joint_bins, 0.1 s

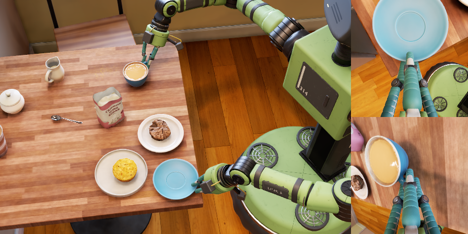R joints -38 77 47 97 95 -68 4, 452 -505 729, 53 21 -82, -7 -96 -28, 14. L joints 99 30 -107 95 91 -44 41, 564 5 715, 32 -46 -83, -47 -83 29, 13. Torso joints 465. Camera 993 564 2070, -31 -49 -81, -84 54 -1

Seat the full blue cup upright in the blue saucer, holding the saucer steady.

128 128 129 128 128 127 129 0 128 128 128 128 128 128 128 0 128
